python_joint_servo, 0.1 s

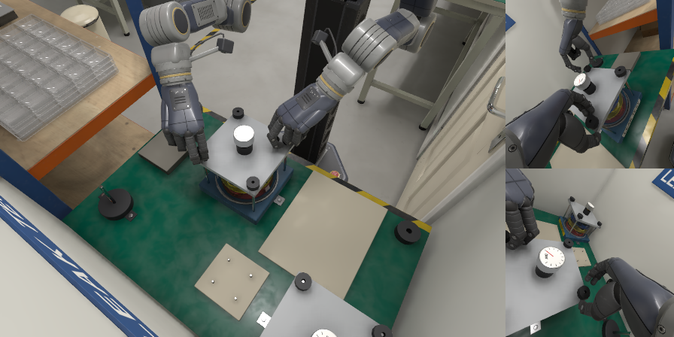R joints -19 21 5 90 19 -75 -31, 508 -14 176, 5 5 -100, 70 71 7, 39, tips 15 20 124, 24 74 126, 6 74 125, -10 40 66, -21 39 59. L joints -13 -14 10 121 21 -72 -28, 370 126 162, 5 -3 -100, -85 53 -6, 39, tips 15 -19 124, 24 -74 125, 6 -74 126, -10 -40 66, -22 -39 59. Torso joints 718. Base. Camera 761 305 691, -44 -32 -84, -56 83 -2
right.servo_j([-0.333, 0.360, 0.090, 1.573, 0.334, -1.311, -0.541])
right.gripper.move(0.039)
right.move_thumb(0.015, 0.020, 0.124)
right.move_index(0.024, 0.074, 0.126)
right.move_middle(0.006, 0.074, 0.125)
right.move_ring(-0.010, 0.040, 0.066)
right.move_little(-0.021, 0.039, 0.059)
left.servo_j([-0.229, -0.238, 0.171, 2.118, 0.364, -1.251, -0.482])
left.gripper.move(0.039)
left.move_thumb(0.015, -0.019, 0.124)
left.move_index(0.024, -0.074, 0.125)
left.move_middle(0.006, -0.074, 0.126)
left.move_ring(-0.010, -0.040, 0.066)
left.move_little(-0.022, -0.039, 0.059)
torso.move(0.718)
base.move(0.000, 0.000, 0.000)

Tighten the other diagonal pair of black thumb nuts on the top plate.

right.servo_j([-0.329, 0.350, 0.090, 1.546, 0.349, -1.281, -0.574])
right.move_thumb(0.015, 0.019, 0.125)
right.move_middle(0.007, 0.074, 0.125)
left.servo_j([-0.235, -0.298, 0.010, 2.159, 0.023, -1.145, -0.026])
left.move_thumb(0.015, -0.020, 0.124)
left.move_index(0.023, -0.074, 0.126)
left.move_ring(-0.010, -0.040, 0.065)
left.move_little(-0.021, -0.040, 0.059)
